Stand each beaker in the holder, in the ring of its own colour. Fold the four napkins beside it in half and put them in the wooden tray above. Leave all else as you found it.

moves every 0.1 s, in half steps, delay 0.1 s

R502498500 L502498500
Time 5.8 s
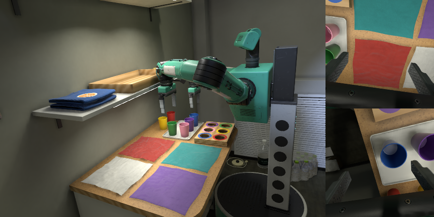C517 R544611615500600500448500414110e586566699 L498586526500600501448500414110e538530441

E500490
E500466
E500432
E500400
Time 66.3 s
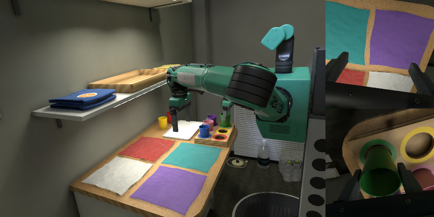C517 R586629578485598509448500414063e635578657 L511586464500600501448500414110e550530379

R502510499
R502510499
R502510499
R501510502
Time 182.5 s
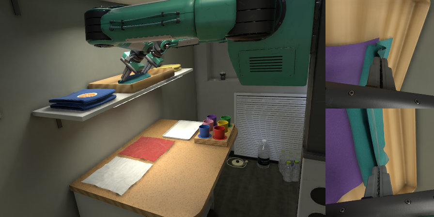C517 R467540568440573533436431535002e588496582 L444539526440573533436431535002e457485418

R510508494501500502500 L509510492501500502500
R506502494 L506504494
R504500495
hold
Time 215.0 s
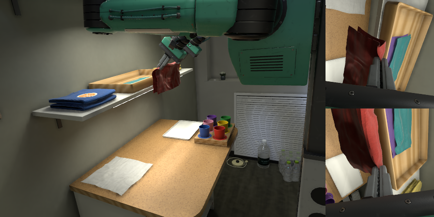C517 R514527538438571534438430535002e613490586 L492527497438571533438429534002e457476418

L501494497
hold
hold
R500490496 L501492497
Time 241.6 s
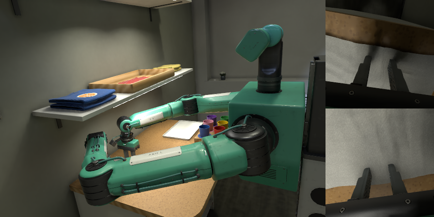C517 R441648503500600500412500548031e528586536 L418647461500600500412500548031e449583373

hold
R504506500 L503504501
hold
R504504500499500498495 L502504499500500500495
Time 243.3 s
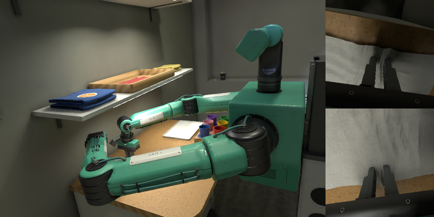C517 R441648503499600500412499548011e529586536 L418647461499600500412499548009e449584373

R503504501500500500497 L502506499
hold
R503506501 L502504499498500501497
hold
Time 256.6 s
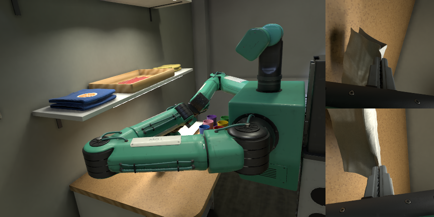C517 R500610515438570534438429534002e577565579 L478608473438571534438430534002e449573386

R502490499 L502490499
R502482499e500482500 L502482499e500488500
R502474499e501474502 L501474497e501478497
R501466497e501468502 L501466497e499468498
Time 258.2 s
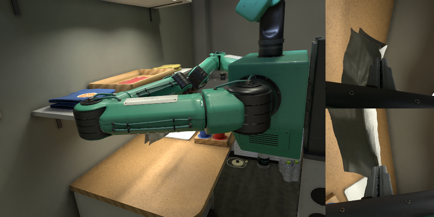C517 R500576515438570534438429534002e578532579 L477575474438571534438430534002e449541387

R502452499e500456500 L503452498e499456498
R501454497e501456502 L501456497e499456498
R501460497e501462502 L501462497e499462498
R502466499e501470502 L502466499e499470498
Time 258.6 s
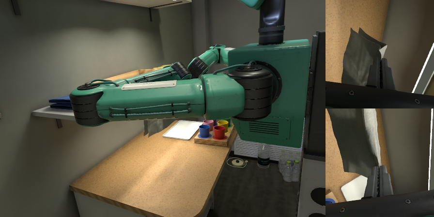C517 R500567515438570534438429534002e578523578 L477566473438571534438430534002e449531387

R502464499e501468502 L502462499e499468498
R502464499e501466502 L502462499e499466498
R503462498e500466500 L501462497e501466497
R503460498e501466502 L501462497e499464498
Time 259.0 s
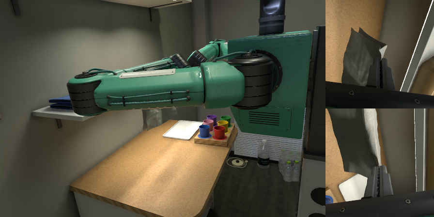C517 R500560515438570534438429534002e578516579 L477559474438571534438430534002e449524387

R502460499e501462502 L502460499e499462498
R502458499e500458500 L502456499e499458498
R502458499e500460500 L502458499e499460498
R501456497e501460502 L502458496e499460498
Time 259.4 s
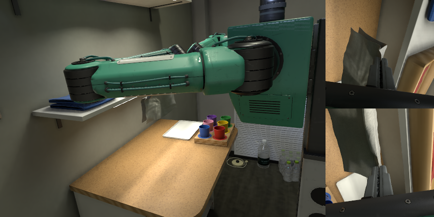C517 R500551515438570534438429534002e578507579 L477550474438571534438430534002e449515387

R501462497e501464502 L502462496e500464500
R502468499e501472502 L502468499e499472498
R502466499e501470502 L502466499e499470498
R502464499e501466502 L502464499e501466497
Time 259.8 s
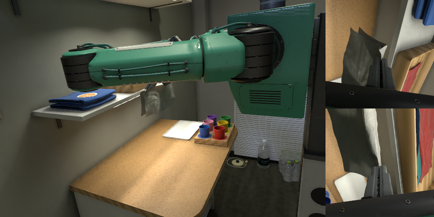C517 R500543515438570534438429534002e578500579 L477542474438571534438430534002e449508387

R503462498e500464500 L501460497e501464497
R503460498e501464502 L501460497e501464497
R501456497e501460502 L503458498e500460500
R502462499e500466500 L503464498e499466498
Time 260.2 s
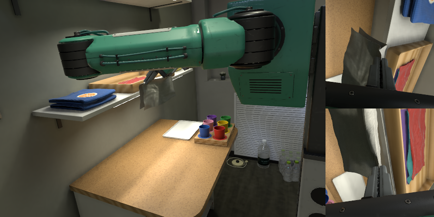C517 R500536515438570534438429534002e578491579 L477535474438571534438430534002e449500387

R502462499e501466502 L502462499e501466497
R502460499e501464502 L501460497e501464497
R502462499e500462500 L501462497e501462497
R503470498e498466501 L503468498e499466498
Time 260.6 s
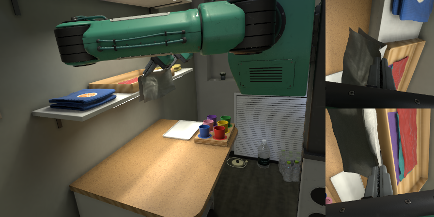C517 R500528515438570534438429534002e578484579 L477527474438571534438430534002e449492387

R502476496e498476501 L502476499e500474500
R501484497e497486499 L502484499
R502492499 L501490497
L501494497
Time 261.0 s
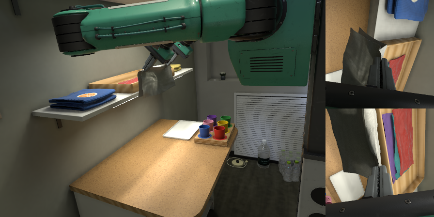C517 R500525515438570534438429534002e577480579 L477524474438571534438430534002e449488387

hold
hold
hold
R502496499
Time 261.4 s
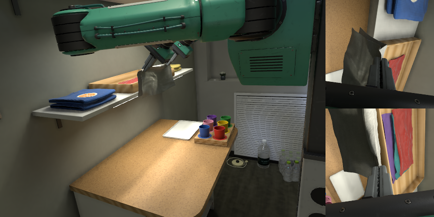C517 R500525515438570534438429534002e577480579 L477524474438571534438430534002e449488386

R501492502 L503492501
R503488505 L503488505
R503480510 L505480511
R505472516 L505472516e504450514
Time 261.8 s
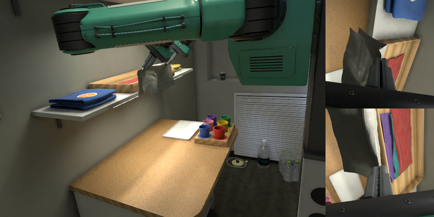C517 R500523516438570534438429534002e579479579 L477521475438571534438430534002e449487388

R506462522 L506462522e505442520
R508452528 L508452528e506456525
R506446534 L506446534e509444527
R506446536 L506446536501500502500e512436528
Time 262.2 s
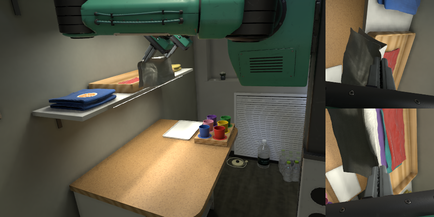C517 R501512524438570534438429534002e587475581 L479511482438571534438430534002e451474393

R502444538 L503446540e513448529
R501450539 L500452542e512470530
R494460544 L494460544
R486470546 L489468547
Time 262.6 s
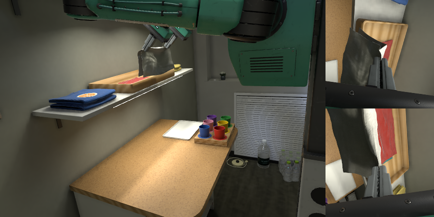C517 R501504532438571534438429534002e596471583 L478503490438571533438429534002e453466400

R479478550500500500500 L482478551
R476486552 L474486553
R471492553 L468492552
R466496551e505504501 L466498551
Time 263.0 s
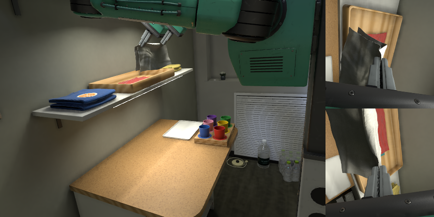C517 R495501543438571534438429534002e601473584 L473499502438571533438429534002e455465407

R460498550e497500499 L460500550
R455500546 L455500546
R451500542 L451500542
R447500537 L447500537
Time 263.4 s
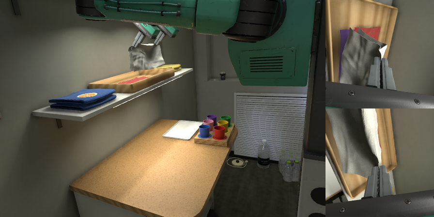C517 R486501554438571534438429534002e599473584 L464500513438571533438429534002e456467411

R446502535 L446502535
R446502531 L447502532e500522512
R449504528500500500500 L449504528
R452506525 L453506526
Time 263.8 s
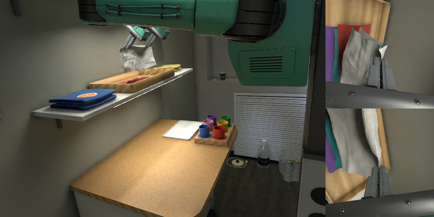C517 R474502562438571534438430534002e593474583 L452501521438571533438430534002e457470414

R455508525500500500500 L453508524500500500500
R456510524499500498500 L455510523
R458512523 L457512522
R459512520e463504490 L459512520501500497500
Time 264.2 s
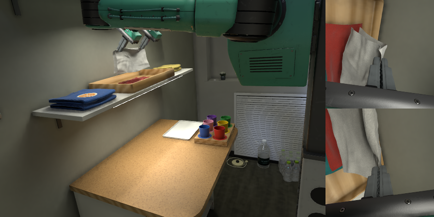C517 R464505568439572533437431535002e586476581 L442504527438571533438430535002e457473417

R460512519500500500500e465498489 L460512519
R460510519499500498500e462504488 L460512519499500498500
R460510519e459510487 L460512519
R460512519499500498500e461508486 L460512519499500498500
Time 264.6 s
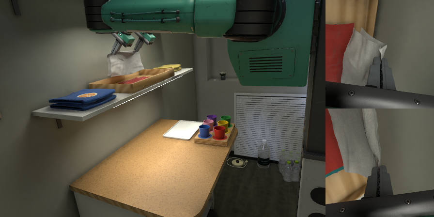C517 R454508574440573532436432536002e579476579 L432507533440573532436432535002e459475421

R462512518 L463512520
R466510518 L465510516
R472506512502500499500 L474506511
R479504508 L481504507500500500500
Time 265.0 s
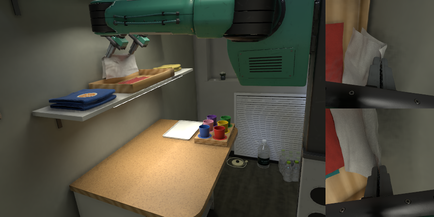C517 R448511578441574532435433536002e573477576 L426510537441574532435432536002e461477425

R488502503500500500500 L488502503
R494500501 L492500502
R497498499500500500500
L501498497
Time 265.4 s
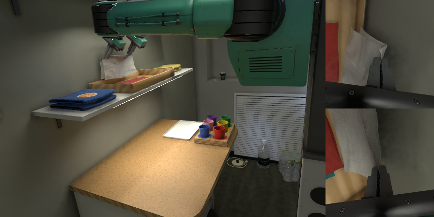C517 R445512579441574532435433536002e571478576 L423510538441574532435433536002e461478427

hold
hold
hold
hold
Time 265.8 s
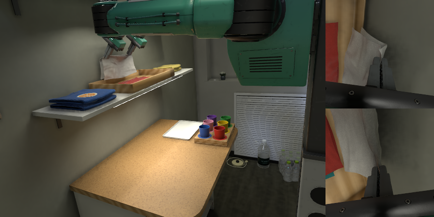C517 R445512579441574532435433536002e571478576 L423510538441574532435433536002e461478427

R501496495
L501496495
R501496495
hold
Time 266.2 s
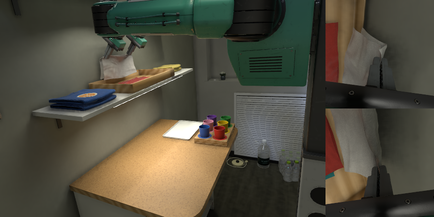C517 R445512579441574532435433536002e571478576 L423510538441574532435433536002e461478426

hold
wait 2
R502500496 L501500495
R502504496 L501504495502500499500
R504508495 L503510493
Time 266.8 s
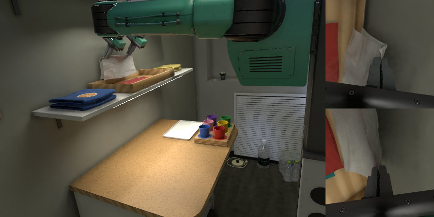C517 R446512578441574532435433536002e571478576 L423511537441574532435433535002e461478426

R506512494 L505516492
R508518493 L506520491499500498500
R509520492 L509520492
R513520490 L511520491
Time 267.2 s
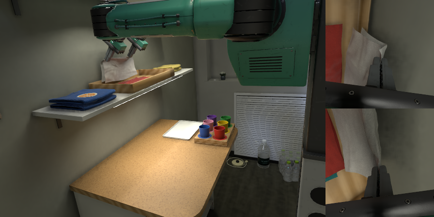C517 R447516578441574532435433536002e572480576 L425515537442575532434433536002e460480425

R515518491 L512520488e498506497
R517516490499500498500 L515518486
R518516487 L518516487
R519516486 L521518488
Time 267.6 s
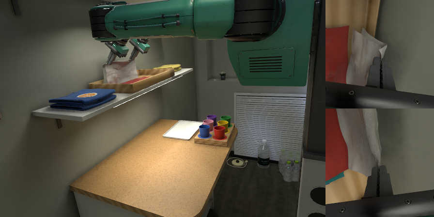C517 R450520576442575532435434536002e575482578 L427519535442575532435433536002e459482423

R519518486 L519518486
R521518488501500502500 L519518486
R521518488 L519518486501500502500
R521518485 L522518486
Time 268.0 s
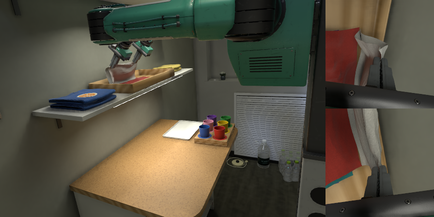C517 R454525574441574532435433536002e578484579 L432524533441574532435433535002e458484421

R521518485 L522518486
R521518485 L521518485
R522518486 L521518485
R522518486501500502500 L521518485501500502500
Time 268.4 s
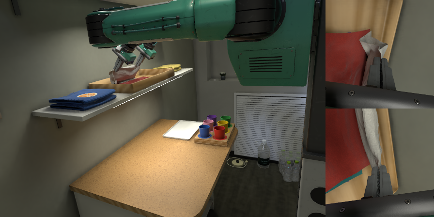C517 R458529572441574532435433536002e581486580 L436528531441574532435433535002e457486420

R519516486 L519516486
R519514486 L521516485
R519512486 L521514485
R522514486 L519514486
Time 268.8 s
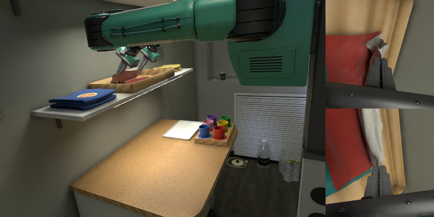C517 R463533569440573532436432535002e584487581 L440532528440573533436432535002e457488418

R522512486 L519512486
R519512486 L519512486
R519512486 L522512486e499500498
R521512485e507498503 L519512486e499502494
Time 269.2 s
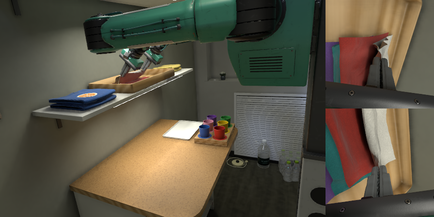C517 R466536567440573532436432535002e587489582 L444535526440573533436432535002e456489417

R521510488e508498502 L519510486
R518506487 L518510487
R516512488 L516512488
R511506491 L511506491
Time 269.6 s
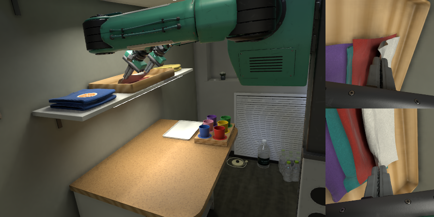C517 R470538565440573532436432535002e590489583 L448538524440573533436432535002e456490416

R508502493 L508502493
R504500495
hold
hold
hold
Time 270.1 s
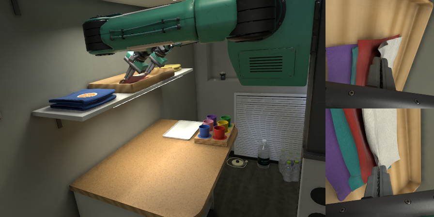C517 R471539565440573532436432535002e590490583 L449538523440573532435432535002e456491416

R501498497500500500514 L501498497502500499514
hold
hold
L502498496
hold
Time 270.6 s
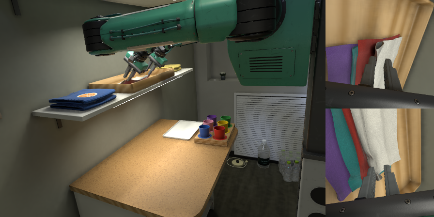C517 R471539565440574532436432535016e590490583 L449538524441574533435432535016e456491415

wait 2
R502494496 L502496496
R506492494 L504494495
R509488492 L508488493
R511486491 L511486491
